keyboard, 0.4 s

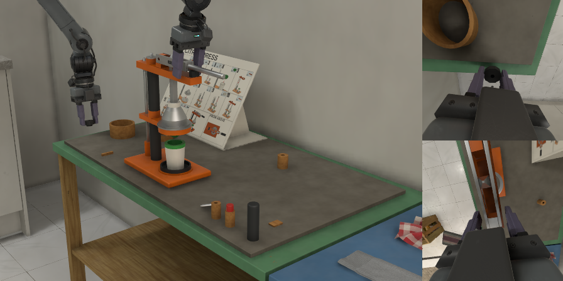R -68 363 1596, -13 98 16, 79 0 61, 54. L -438 640 2047, 6 99 -11, -86 -1 -51, 37. Base. Camera 1467, 0 33 94, 100 1 0

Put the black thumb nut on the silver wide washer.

R> f9 s2 i2 j1 L> d44 r87 s21 k16 e17 l4 x37
